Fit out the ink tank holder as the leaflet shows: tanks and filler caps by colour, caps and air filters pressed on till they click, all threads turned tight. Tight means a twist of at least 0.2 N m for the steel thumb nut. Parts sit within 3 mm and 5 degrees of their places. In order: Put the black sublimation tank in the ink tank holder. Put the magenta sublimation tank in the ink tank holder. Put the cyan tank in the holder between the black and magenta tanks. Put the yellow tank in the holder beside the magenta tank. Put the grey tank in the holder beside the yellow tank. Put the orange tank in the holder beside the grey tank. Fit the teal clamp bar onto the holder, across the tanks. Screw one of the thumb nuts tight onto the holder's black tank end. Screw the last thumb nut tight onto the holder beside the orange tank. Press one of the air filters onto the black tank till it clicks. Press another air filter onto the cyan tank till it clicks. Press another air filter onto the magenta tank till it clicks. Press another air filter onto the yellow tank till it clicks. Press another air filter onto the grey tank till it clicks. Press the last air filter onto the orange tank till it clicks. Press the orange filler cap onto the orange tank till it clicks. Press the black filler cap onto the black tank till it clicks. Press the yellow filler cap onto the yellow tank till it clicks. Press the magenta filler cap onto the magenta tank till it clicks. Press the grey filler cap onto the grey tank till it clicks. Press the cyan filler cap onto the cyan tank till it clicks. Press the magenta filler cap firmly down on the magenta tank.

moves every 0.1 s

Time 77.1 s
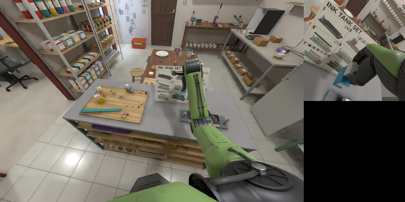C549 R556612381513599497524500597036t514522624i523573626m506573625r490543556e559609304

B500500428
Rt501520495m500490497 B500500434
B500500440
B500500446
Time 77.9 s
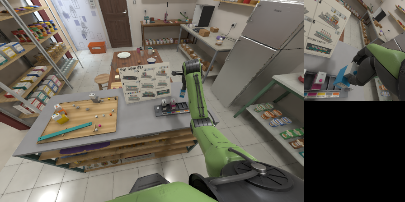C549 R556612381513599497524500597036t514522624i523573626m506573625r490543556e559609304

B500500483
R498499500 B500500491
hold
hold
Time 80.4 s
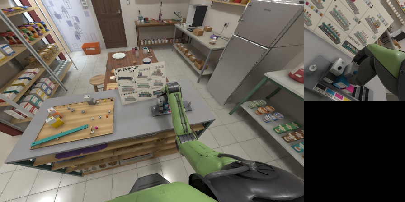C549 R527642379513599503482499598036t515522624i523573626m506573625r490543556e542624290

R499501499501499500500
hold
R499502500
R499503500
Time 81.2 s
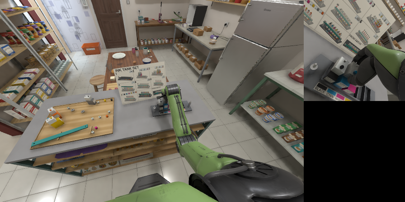C549 R527645379513599504482499598036t515522624i523573626m506573625r490543556e542625289

hold
hold
R500506500
R500513501t502515496i500492498m500492497
R500511500t501505499i500497499m500497499
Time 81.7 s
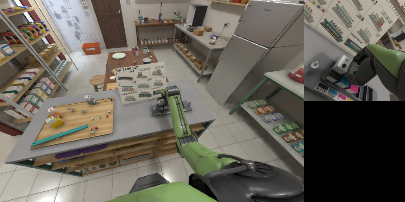C549 R527648379513599503482499598036t515521624i524572625m506573625r490543556e542625288

Rt500499500i500501500m500501500
Rt499499500i500503500m500503500
Rt500498500i500504500m500504500
Rt500497500i500504500m500504500
Rt500495500i500503500r500498504
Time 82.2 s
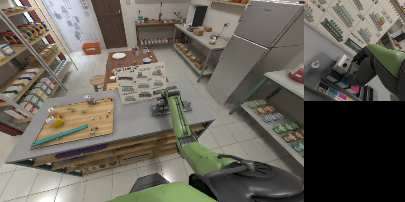C549 R527648379513599504482499598043t515519624i524577625m506577625r490543556e542625287

Rt500496500r500497506
Rt500498500r500498508
hold
R500498500r500500504
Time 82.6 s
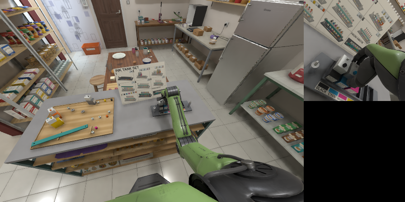C549 R527648379513599504482499598048t515515624i524578625m506578625r490540564e542625287

R500490500
R500481500
R499477500r500500501
R500476501t500501500i500499500
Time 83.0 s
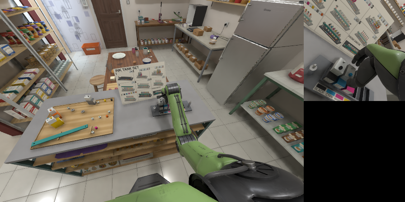C549 R527642379513599504482499598048t515515624i524578625m506578625r490540566e542624290

R504474504500504501500
R509473507500509503500
R511475507500511504500
R511478506500509504500
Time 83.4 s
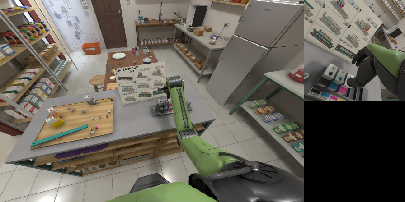C549 R529632381510599503490498599047t515516625i524578625m506578625r490540566e544620295

R506486504500505502500
hold
hold
R501500500
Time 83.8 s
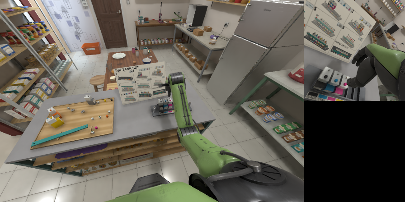C549 R531628383508600502496498600047t515516625i524578625m506578625r490540566e544618297

hold
hold
R499500500
B500500503
B500500505
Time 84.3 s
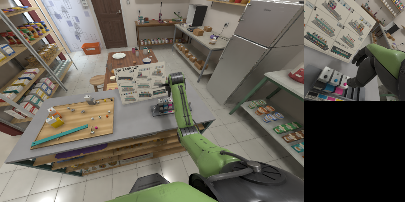C549 R531628383508600502496498600047t515516625i524578625m506578625r490540566e544618297

B503500504
B514500501
B530500500
B542500500
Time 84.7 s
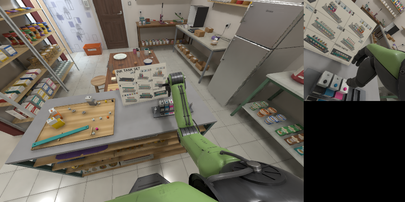C548 R531627383508600503496497600047t515516625i524578625m506578625r490540566e544619299

B545500500
B538500499
B523500499
B508500501
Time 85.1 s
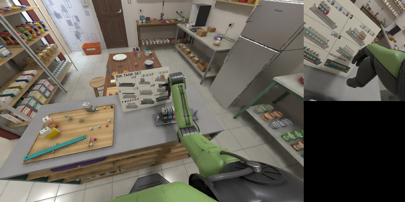C549 R532628382508600502496499600047t515516625i524578625m506578625r490540566e545618295

B500500507
B499500516
B499500525
R498502503 B500500533
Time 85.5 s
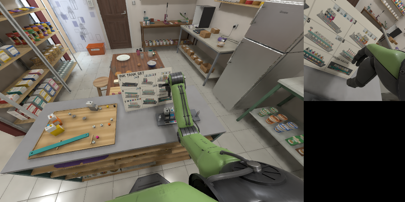C549 R531627383508600503496498600047t515516625i524578625m506578625r490540566e544618297

B500500540
B500500547
B500500553
R499500500 B500500560
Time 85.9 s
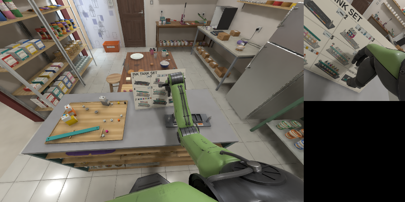C549 R531627383508600502496498600047t515516625i524578625m506578625r490540566e544618297

B500500566
B500500571
R499499500 B500500575
B500500579
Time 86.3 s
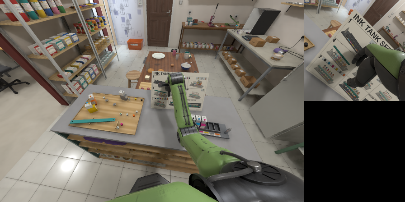C549 R531628383508600502496498600047t515516625i524578625m506578625r490540566e544618297

B500500581
B500500583
B500500586
B500500586
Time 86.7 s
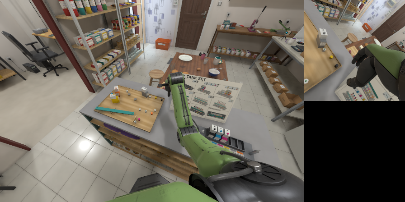C549 R531628383508600502496498600047t515516625i524578625m506578625r490540566e544618297

B500500585
B500500584
B500500583
B500500580
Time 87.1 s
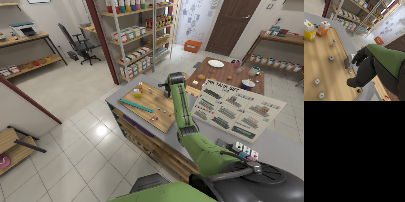C549 R531628383508600502496498600047t515516625i524578625m506578625r490540566e544618297

B500500577
B500500572
B500500567
B500500561
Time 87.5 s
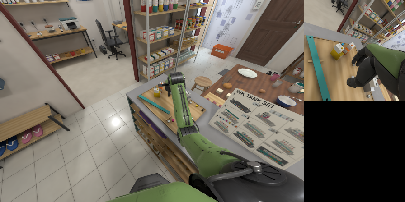C549 R531628383508600502496498600047t515516625i524578625m506578625r490540566e542618298

B500500555
B500500548
R500500499 B500500541
B500500534
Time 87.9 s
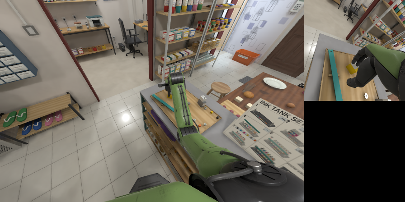C549 R531628383508600502496498600047t515516625i524578625m506578625r490540566e543618298

B500500526
R501499500 B500500518
B500500509
R501500500
